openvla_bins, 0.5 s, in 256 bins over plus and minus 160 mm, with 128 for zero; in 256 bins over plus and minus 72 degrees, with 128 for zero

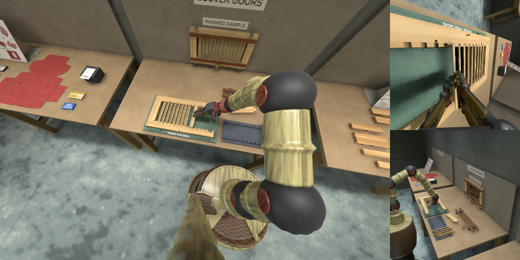R 9 -107 900, -69 12 71, -69 -41 -60, 5. Base. Head 11 66. Camera 846, 0 -40 -91

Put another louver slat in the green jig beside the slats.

114 131 143 126 127 126 0 128 128 128 128 128
